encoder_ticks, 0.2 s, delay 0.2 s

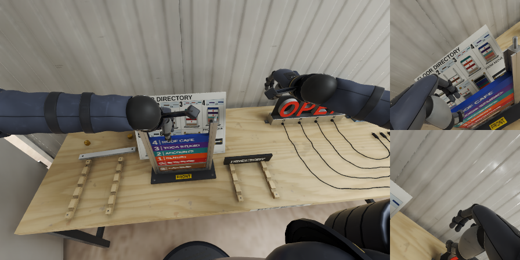R joints 96 91 -100 124 30 -52 65, 527 -442 331, 39 -18 -90, 89 -16 42, 24, tips 15 27 124, 24 66 125, 6 67 125, -10 40 66, -21 39 60. L joints 99 19 -103 114 56 -71 92, 484 -42 277, -1 -6 -100, -97 23 -1, 24, tips 15 -27 124, 23 -66 125, 7 -66 126, -9 -40 66, -22 -39 59. Torso joints 730. Base. Head -17 49. Camera 125 -23 698, 63 -19 -76, -29 -96 0
3136,3084,905,3456,2390,1454,2792,24,15,27,124,24,66,125,6,67,125,-10,40,66,-21,39,60,3179,2259,874,3340,2680,1236,3097,24,15,-27,124,23,-66,125,7,-66,126,-9,-40,66,-22,-39,59,730,0,0,2048,1855,2606

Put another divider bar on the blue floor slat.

3136,3083,905,3458,2389,1452,2792,24,15,27,124,24,66,125,6,67,125,-10,40,66,-21,39,60,3257,2324,910,3427,2668,1200,3133,24,15,-27,124,23,-67,126,7,-66,126,-9,-39,65,-21,-39,59,730,0,0,2048,1855,2606
